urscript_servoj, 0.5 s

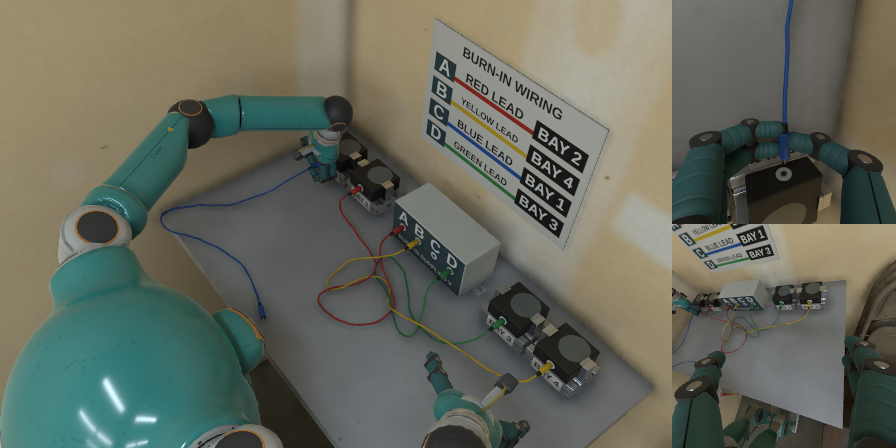R joints 99 135 -68 139 -57 46 -70, 358 -314 301, 63 38 -68, 25 -93 -28, 126, tips 0 -75 146, 12 74 147, -12 74 147. L joints 89 59 -80 63 76 -89 -68, 590 419 50, -1 37 -93, 6 93 37, 4, tips 0 12 128, 12 -9 130, -12 -10 130. Torso joints 467. Base. Camera -62 -570 1148, 40 55 -74, 81 -59 0
servoj([1.7229, 2.3484, -1.1831, 2.4229, -0.9960, 0.8090, -1.2263]) # right
rq_move(0) # right
set_thumb([0.000, -0.075, 0.146]) # right
set_index([0.012, 0.074, 0.147]) # right
set_middle([-0.012, 0.074, 0.147]) # right
servoj([1.5492, 1.0222, -1.3947, 1.1035, 1.3324, -1.5620, -1.1898]) # left
rq_move(247) # left
set_thumb([0.000, 0.012, 0.128]) # left
set_index([0.012, -0.009, 0.130]) # left
set_middle([-0.012, -0.010, 0.130]) # left
set_torso([0.467])
set_base([0.000, 0.000, 0.0000])

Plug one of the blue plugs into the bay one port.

servoj([1.5590, 0.9668, -1.3927, 0.9963, 1.3310, -1.5639, -1.2183]) # left
rq_move(255) # left
set_thumb([0.000, 0.000, 0.121]) # left
set_index([0.012, 0.001, 0.124]) # left
set_middle([-0.012, -0.001, 0.125]) # left
